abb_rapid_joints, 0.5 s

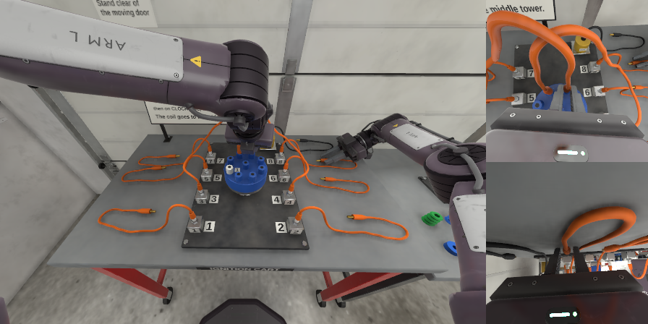R joints 95 36 -137 31 -28 97 37, 621 -335 5, -9 83 -55, -99 -11 0, 24. L joints 138 12 -112 105 -62 8 -6, 520 -27 143, 55 -10 -83, -18 -98 0, 13. Torso joints 556. Base. Head 0 43. Camera 136 -1 443, 73 0 -69, 0 -100 0
T_ROB_R: MoveAbsJ [95.4,36.0,-136.9,30.5,-27.7,97.0,37.2], vmax, fine, tool0;
T_ROB_R: g_MoveTo 23.9;
T_ROB_L: MoveAbsJ [138.0,11.9,-111.9,105.1,-62.3,8.3,-5.8], vmax, fine, tool0;
T_ROB_L: g_MoveTo 12.9;
Set_torso [556.3];
Set_base [0.0,0.0,0.0];
Set_head [0.0,43.1];

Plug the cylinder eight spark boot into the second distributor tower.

T_ROB_R: MoveAbsJ [94.7,35.4,-136.8,29.3,-27.2,97.5,37.7], vmax, fine, tool0;
T_ROB_R: g_MoveTo 0.0;
T_ROB_L: MoveAbsJ [135.8,11.2,-112.9,104.4,-61.6,8.0,-6.3], vmax, fine, tool0;
T_ROB_L: g_MoveTo 0.0;
Set_torso [555.5];
Set_base [-0.1,0.1,0.0];
Set_head [-0.1,43.1];
